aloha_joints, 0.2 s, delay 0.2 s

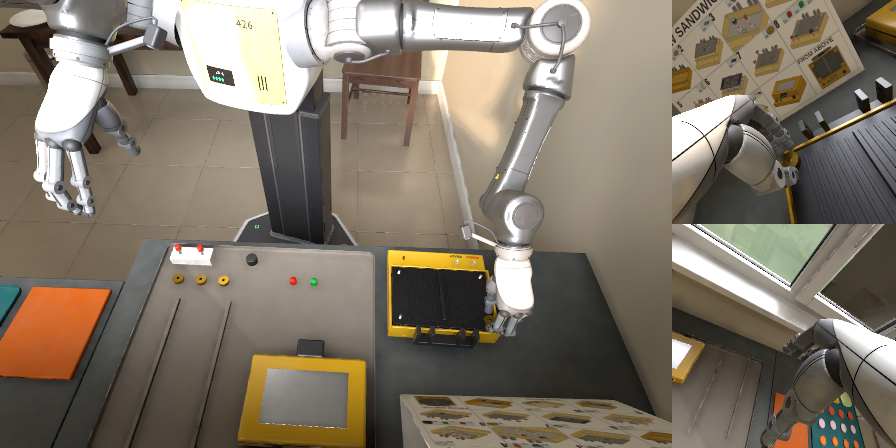R joints 106 40 -66 98 -104 94 -100, 560 37 443, 0 0 -100, 100 0 0, 104, tips 9 -10 133, 25 112 135, 7 113 135, -11 113 131. L joints -44 95 -5 109 18 -21 88, 399 656 76, 1 0 -100, -93 -36 0, 21, tips 15 -30 134, 25 -68 135, 6 -67 136, -11 -44 65. Torso joints 722. Base. Camera 856 467 836, -61 -20 -77, -30 95 0
[-0.767, 1.657, -0.093, 1.901, 0.314, -0.363, 1.541, 0.20, 0.015, -0.030, 0.134, 0.025, -0.068, 0.135, 0.006, -0.067, 0.136, -0.011, -0.044, 0.065, 1.857, 0.695, -1.159, 1.707, -1.811, 1.636, -1.752, 1.00, 0.009, -0.010, 0.133, 0.025, 0.112, 0.135, 0.007, 0.113, 0.135, -0.011, 0.113, 0.131, 0.722, 0.000, 0.000, 0.000]

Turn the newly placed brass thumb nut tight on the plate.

[-0.327, 1.494, -0.278, 2.056, 0.551, -1.311, 2.033, 0.25, 0.015, -0.028, 0.134, 0.025, -0.072, 0.135, 0.006, -0.072, 0.136, -0.011, -0.044, 0.068, 1.858, 0.694, -1.160, 1.703, -1.811, 1.636, -1.754, 1.00, 0.009, -0.010, 0.133, 0.025, 0.112, 0.135, 0.007, 0.113, 0.135, -0.011, 0.113, 0.131, 0.721, 0.000, 0.000, 0.000]
